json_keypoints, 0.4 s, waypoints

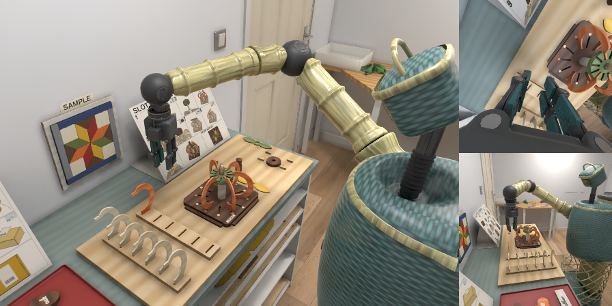R 701 109 201, -1 -1 -100, -95 -31 1, 28. Camera 37 721 803, 48 -69 -54, -82 -58 2
{"arm": {"points": [702.1, 109.5, 321.5, 723.7, 116.1, 201.2, 678.1, 101.3, 201.7]}}

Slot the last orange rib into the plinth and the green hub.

{"arm": {"points": [727.6, 175.8, 292.8, 751.0, 176.1, 172.7, 703.0, 175.7, 172.9]}}
